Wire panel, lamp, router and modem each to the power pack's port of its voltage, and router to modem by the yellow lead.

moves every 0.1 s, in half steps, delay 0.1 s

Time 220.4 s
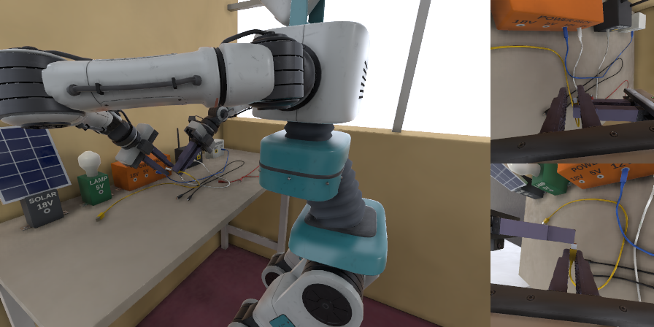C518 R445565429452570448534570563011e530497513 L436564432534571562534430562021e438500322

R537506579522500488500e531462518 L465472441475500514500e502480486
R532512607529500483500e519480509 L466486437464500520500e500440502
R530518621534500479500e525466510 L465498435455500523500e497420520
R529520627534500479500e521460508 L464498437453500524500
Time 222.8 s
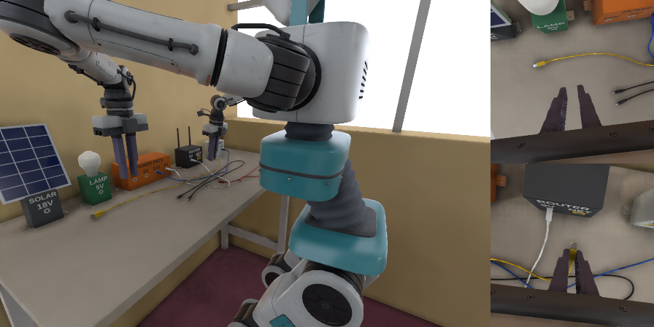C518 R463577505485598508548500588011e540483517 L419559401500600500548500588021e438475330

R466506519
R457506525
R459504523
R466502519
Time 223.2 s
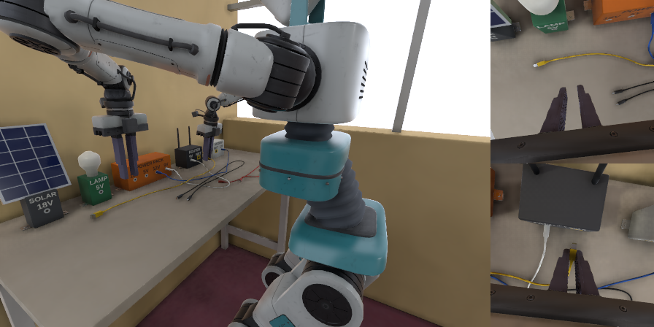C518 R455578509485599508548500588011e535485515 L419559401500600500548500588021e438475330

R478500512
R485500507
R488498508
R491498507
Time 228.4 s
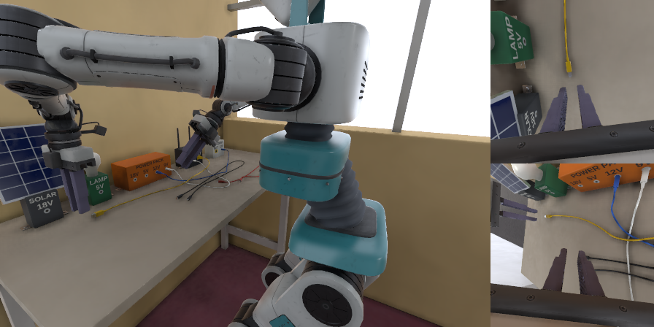C518 R447560433451570448534570562021e535493515 L394577382500600500592500461021e437489324

L509530520500502500500
L510538522
L506536515
L501524506
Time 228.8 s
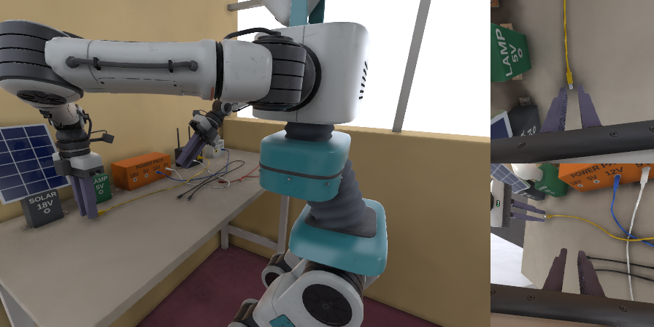C518 R447560433451570448534570562021e535493515 L396584386501600500592499460021e436492327

L500512500
hold
hold
L500500500500500500479
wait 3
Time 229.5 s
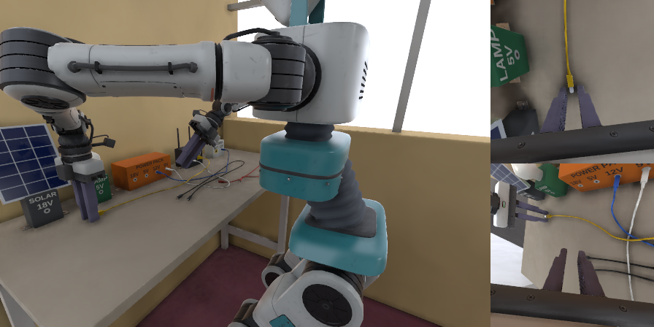C518 R447560433451570448534570562021e535493515 L395586386500600500592500460021e436493328

hold
hold
hold
hold
R502500500500498502503 L500488500
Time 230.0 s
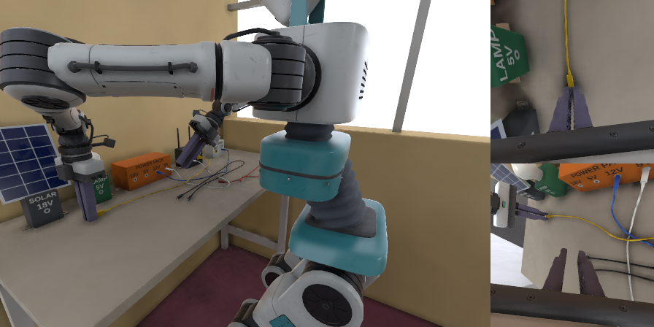C518 R447560433451570448534570562021e535493515 L395586386500600500592500460006e436493328

R502500498 L502472502502502502500e501478494
R502500498 L512452514503514507500
L524442528506528511500
L541456546513546517500
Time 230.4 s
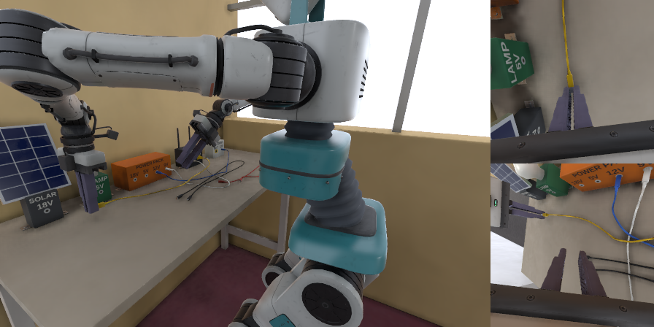C518 R448560433451569447533571562024e535493516 L397579388497600502588504453006e437489327

L554474562519562521500
L561484569523568522500
L561486571525568519500
L559486569528566515500
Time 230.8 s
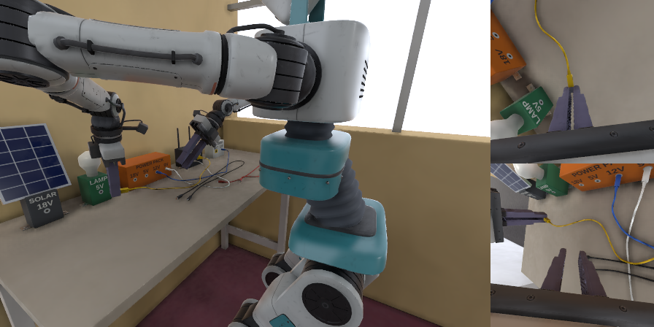C518 R448560433451569447533571562024e535493516 L409572402485597520556525421006e438486319

L558486567531566511500
Re500500502 L556486564531564507500e505516481
L556488562530562503500
L554488562531562499500
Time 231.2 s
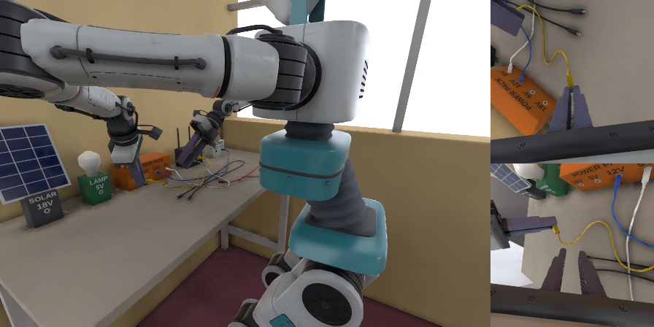C518 R448560433451569447533571562024e535493516 L421570416494588547511547412006e440489314

L553488560529560497500
L551488557527558495500
L550490553525554494500
L538492541519542495500
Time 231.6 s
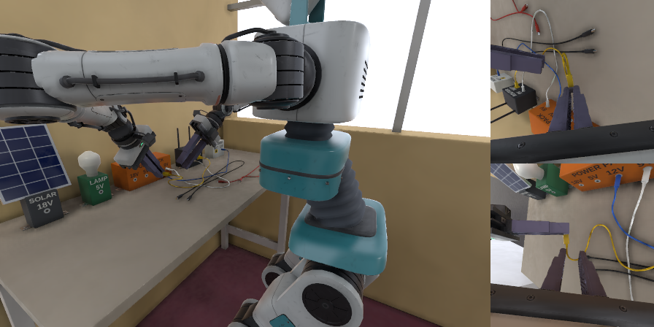C518 R448560433451569447533571562024e535493516 L432567429521576561477565427006e439497317

L524494526513526496500
L512496512507514497500
hold
L502500500
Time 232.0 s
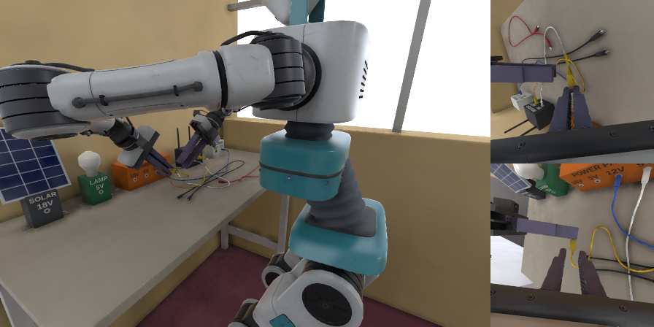C518 R448560433451569447533571562024e535493516 L437566434534570562467571438006e438504323

hold
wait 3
R500500498
hold
hold
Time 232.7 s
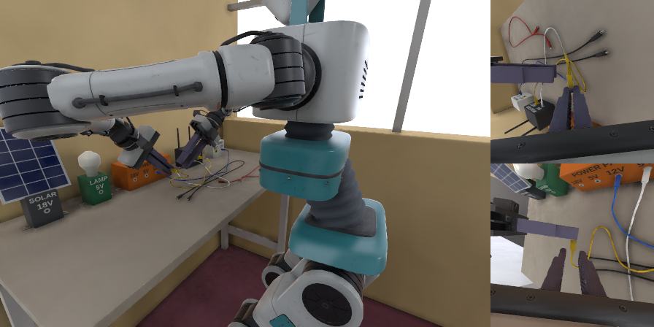C518 R448560432451569447533571562024e535493516 L437566434534570562466571438006e438504323

hold
R492504499502498502500
R484510497501494504500
R477518494503492505500
R473522489503494505500
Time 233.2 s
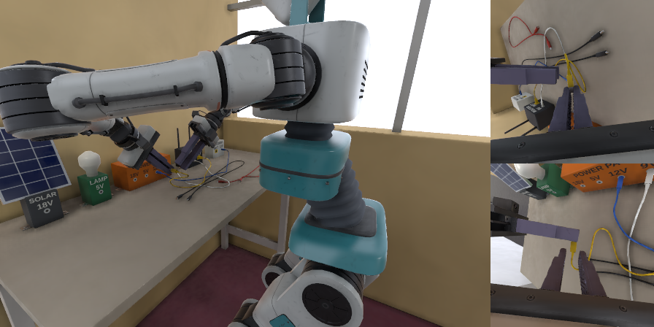C518 R446561432451569446531571563024e534494515 L437566434534571562466571438006e438504323

R480520486501496504500
R490516490
R497508495
hold
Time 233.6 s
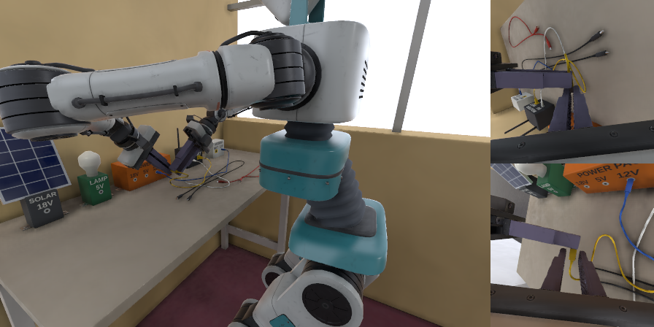C518 R442565430451568446526571565024e530497512 L437566434534571562466571438006e438504323

hold
R500500500500500500476
hold
hold
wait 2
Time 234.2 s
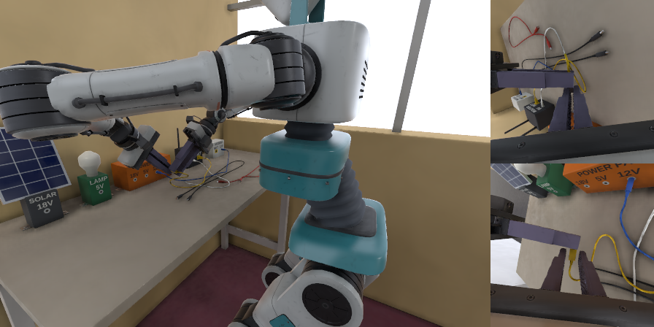C518 R442566429451568446527571565024e529497512 L437566434534571562466571438006e438504323

hold
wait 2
L500500500500500500515
hold
hold
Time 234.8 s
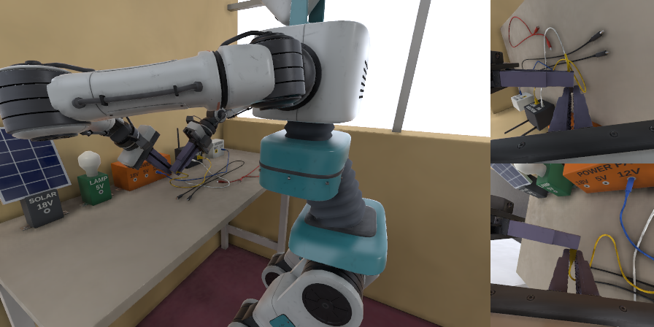C518 R442566429451568446527571565011e529497512 L437566434534571562466571438006e438504323

hold
R506498499 L497496495
R517496497 L492488488
R529496511504500499500 L488476478495492503500
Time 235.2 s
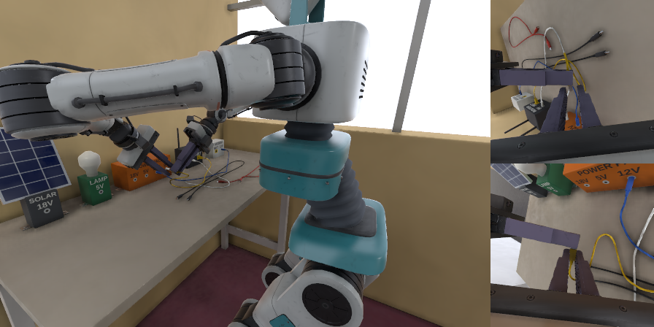C518 R443565429451568446527571565011e530497512 L437565434534571562467571438021e438503322

R538498537509502495500e529476517 L482468462485478507500
R543502568514502492500e545472524 L479472458474466510500
R543508595518500489500e552474525 L482484462468458511500e502460486
R540512610520500487500e531486511 L487494469462454510500e498434512
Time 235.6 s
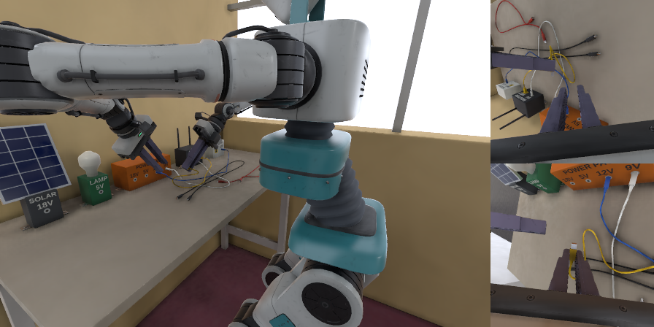C518 R451565440453574452530564571011e536493516 L433559426518580557476560423021e439495316

R537512616522502488500e553480519 L489500472460450507500e493420539
R539510616522504488500 L486498473459446503500e493434552
R539510614522502488500 L492502474460444497500
R537510616523502486500 L494504477463438492500
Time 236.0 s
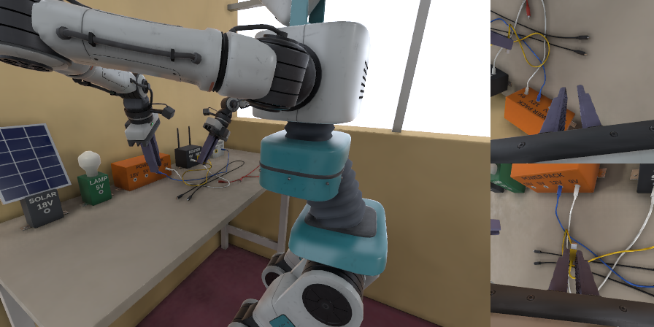C518 R459568465460585466536549579011e548488521 L430559420498594533507533406021e438481322

R537510616523504486500 L497506481468430488500
R537510616523504486500 L500506486474424487500
R537510616523502486500e524486502 L506508491482418487500
R537510616523502486500 L509510495488414486500e500494533
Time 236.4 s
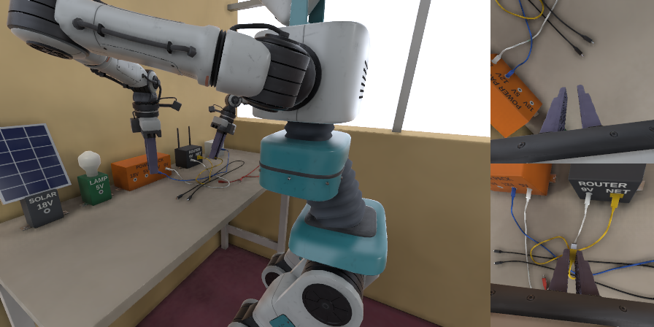C518 R467570490468593481542531585011e557487523 L430560416496600509558510419021e437476336

R537508616523504486500 L512512500494410487500e500494524
R537510616522504488500 L515512507499408492500e501492516
R537512616523504486500 L517514509503408494500
R532512607518504487500 L516512511505406497500
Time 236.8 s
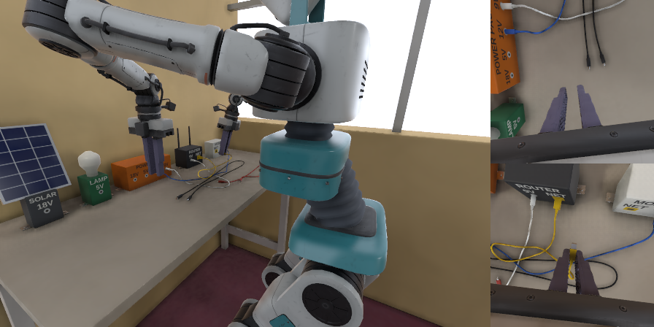C518 R476572516478597498546513588011e561484523 L433563416500600504596501474021e437475342

R523518593516502491500 L516514511504406499500
R516520572511502494500 L518516511504408501500
R508516546 L516514513504408503500e505484519
R502508525502500498500 L518514513504406503500e506482525
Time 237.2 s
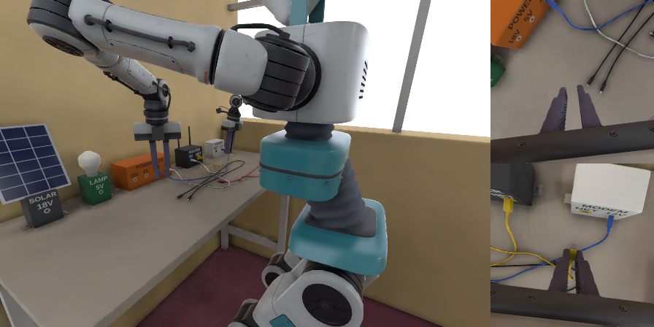C518 R480576535484599507548501588011e561485523 L437566419497600506591500542021e438474344

L516514511504406503500e507486530
R500502500502500500500 L518514511504406503500
L518512513503406505500
L516514511501408504500
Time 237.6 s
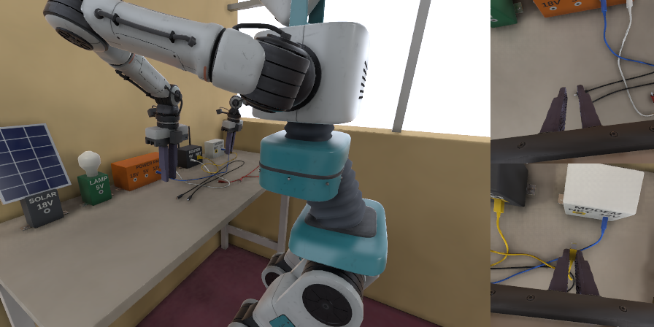C518 R480577536485598509548500588011e561486523 L441569422491600504541500591021e439471350

L516514511501408504500
L516514511499408504500
L516514511499408504500e516496551
L516514511499408504500e516500549
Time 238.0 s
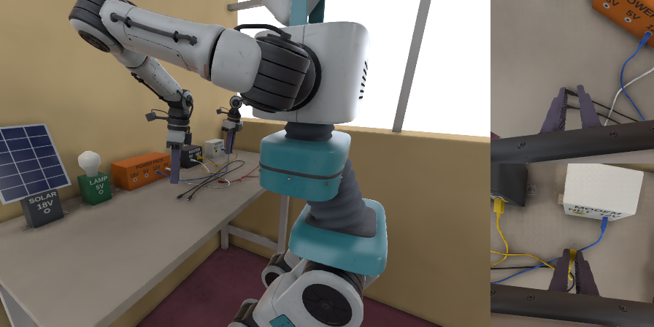C518 R480577536485598509548500588011e561486523 L444572424488599496473501596021e441470360

L518514511499408504500e516504547
L518514511497412504500
L515512509498420502500
L511510506498438502500
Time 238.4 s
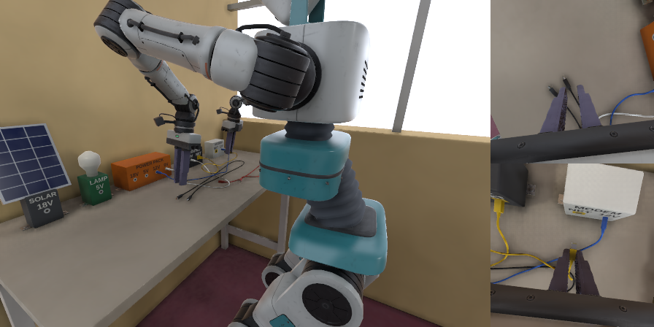C518 R480577536485598509548500588011e561486523 L448575427490599487419500559021e445471370

L507506505500458502500
L506502503500478500500
L502500500500492500500
L500500500500498500500
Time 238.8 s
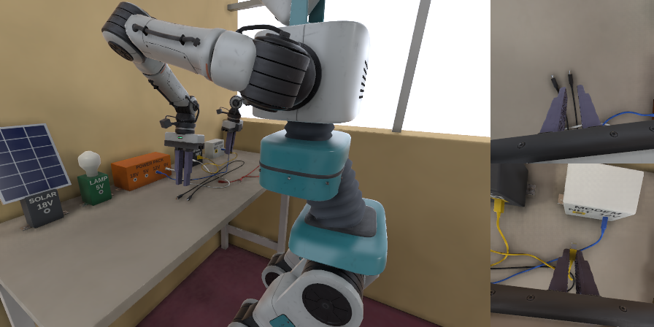C518 R480577536485598508548500588011e561486523 L449576428494598484406500534021e446472374

hold
hold
R491500505
R480502511
R466506519
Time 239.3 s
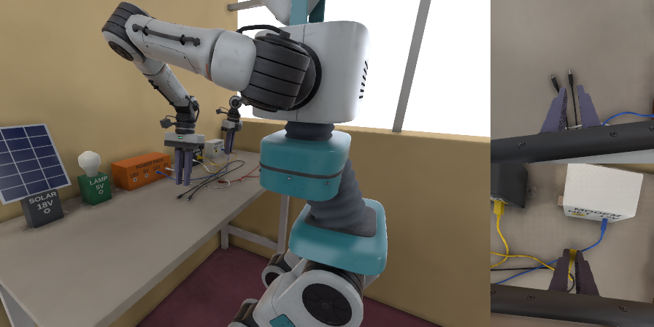C518 R479577537485598508548500588011e560486523 L449576428494598484406500534021e446472374

R457508525
R459506523
R466502519
R477500514
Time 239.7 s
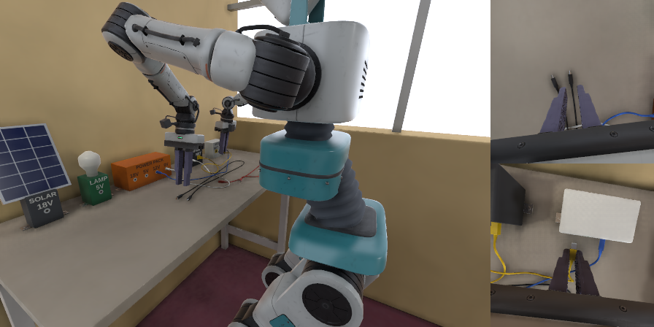C518 R471578542485599508548500588011e551488522 L449576428494598484406500534021e446472374

R484500509
R489500506
R493500505
R493500503
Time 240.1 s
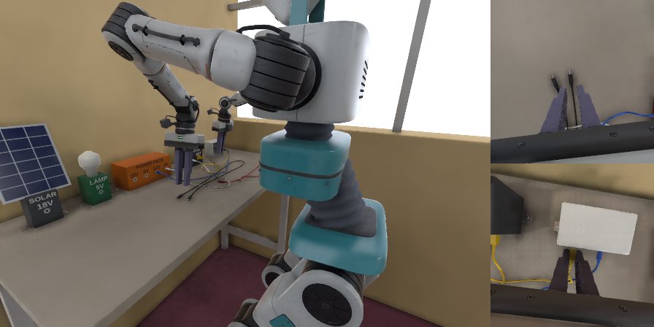C518 R467578544485598508548500588011e547489520 L449576428494598484406500534021e446472374

hold
hold
hold
R495500503
R489500506502500502500
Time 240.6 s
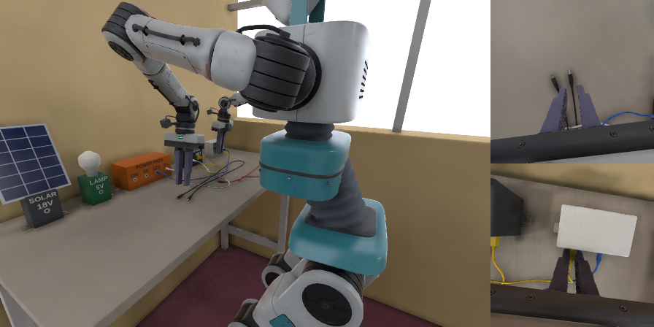C518 R467578544485598508548500588011e546489520 L449576428494598484406500534021e446472374

R486500508501500504500
R486500508501500504500
hold
hold
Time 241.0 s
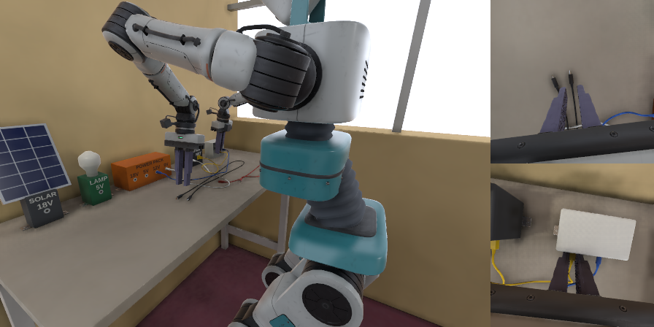C518 R466578545484598508548500588011e545490520 L450576428494598484406500534021e446472374

hold
R495500503502500502500
R500500500500500500510
R502500500
hold
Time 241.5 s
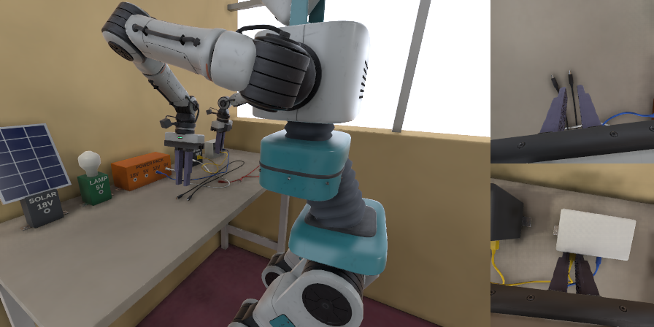C518 R466578545484598508548500587011e545489520 L449576428494598484406500534021e446472374

R500500500500500500500
R502498498 L500502500
R509490495 L497508493500502500500
R520480491500498500500 L494518485
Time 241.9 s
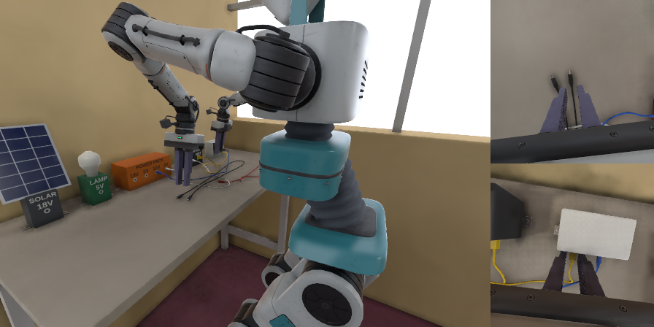C518 R466578544484598508548500588021e545489520 L449577428494598484406500534021e446472374

R539466476500486500500 L494530479500502500500
R555458461500468498500 L494538477500502500500
R568466445498442498500 L494532485500502500500
R574480436498418498500e586494509 L499522496500502500479
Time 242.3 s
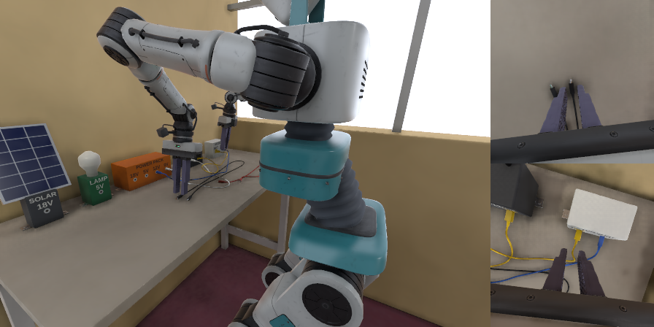C518 R475570538483598506533500595021e556485522 L448583423494598484407500536021e444475372

R577488432498408500500e583500504 L500512500500500500500
R575488432498406500500e577504499 L500504500
R575488432498404498500
R575488432498404498500
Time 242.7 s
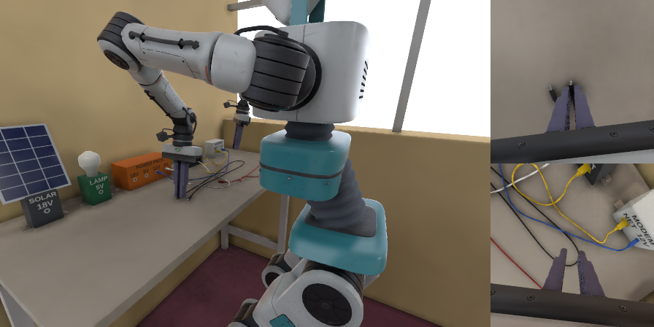C518 R492567524483598495466499594021e575485524 L448586423494598484407500536009e444477372

R577488430498406498500
R577488432498406498500
R570490437498412498500
R562490444498422498500
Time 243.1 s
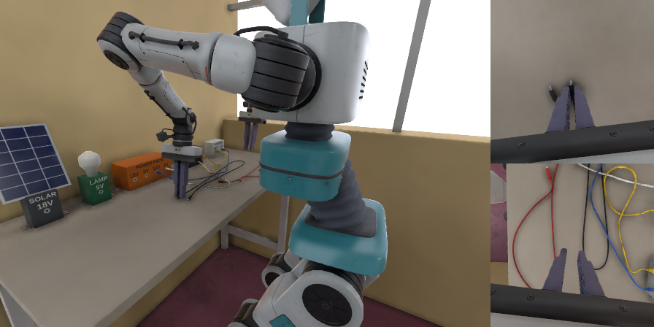C518 R508564509491599486413499550021e588488522 L448586423494598484407500536009e444477372

R546494459498444498500
R526496476498466498500
R512498490498484498500
R505500497
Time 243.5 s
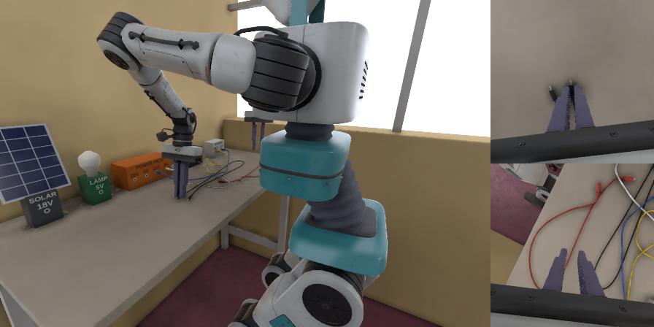C518 R517563501497599484401500515021e593489521 L448586423494598484407500536009e444477372

R502500500498500500500
R500500500
hold
L500498500500502500500
L496488501500506500500
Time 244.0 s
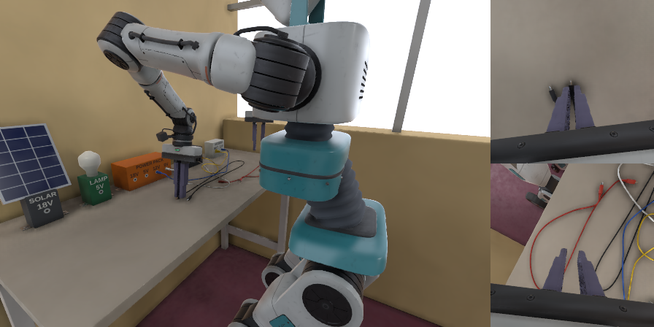C518 R517563501498598483401500514021e593490521 L448586423494598484407500536009e444477372

L489476502500516500500
L479464504500538500500
L468460507500560500500
L458468509500576500500
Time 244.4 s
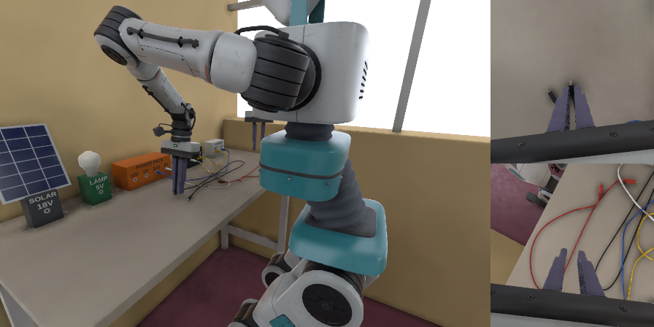C518 R517563501498598483401500514021e593490521 L445581423492598485413500550009e444474370

L452482510500586500500
L449494512500590500500
L449500512500590500500e490504476
L451500512500590500500
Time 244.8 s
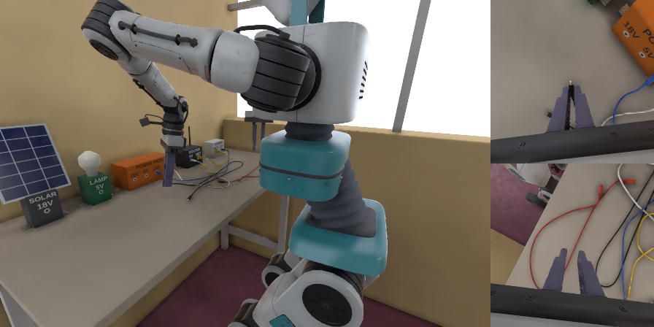C518 R517563501498598483401500514021e593490521 L435576425485599493458500591009e442473365

L451500512500588502500
L456500509500582500500
L460500507500572500500
L473500505500552500500
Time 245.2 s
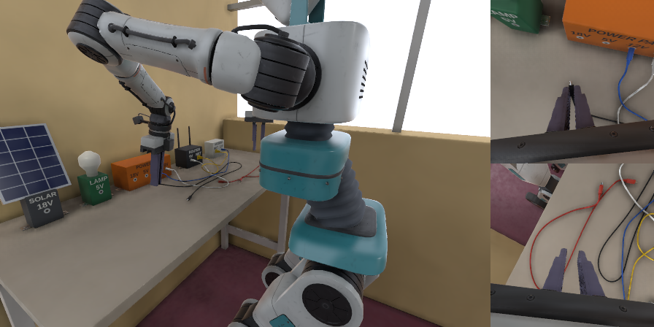C518 R517563501498598483401500514021e593489521 L425576428483599503522501597009e439476358

L483500505502532500500
L491500503502516500500
hold
hold
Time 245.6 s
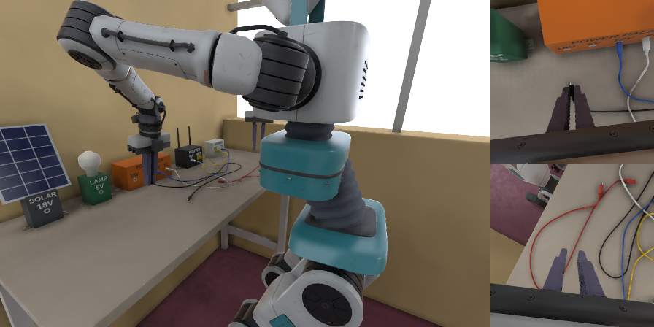C518 R517563501498598483401500514021e593489521 L420576429485598509548500588009e438478355

hold
hold
L491500505
L478502512
L464504522
